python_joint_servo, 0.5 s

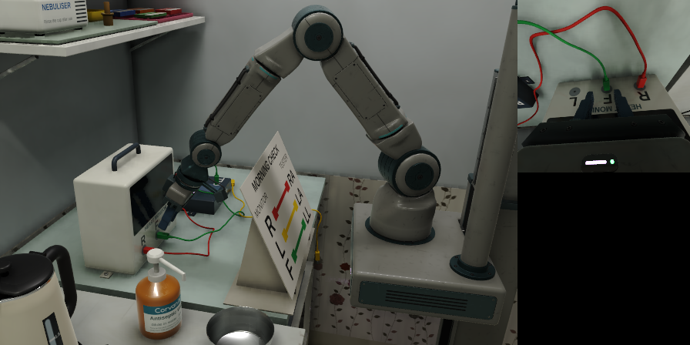R joints -18 33 -9 112 -11 9 25, 625 85 82, 46 -2 -89, 5 100 0, 38. Torso joints 452. Base. Camera 218 1084 645, 16 -91 -38, -98 -18 2
arm.servo_j([-0.319, 0.572, -0.158, 1.955, -0.190, 0.156, 0.438])
arm.gripper.move(0.038)
torso.move(0.452)
base.move(0.000, 0.000, 0.000)

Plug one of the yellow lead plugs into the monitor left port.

arm.servo_j([-0.182, 0.423, -0.203, 2.001, -0.162, 0.270, 0.419])
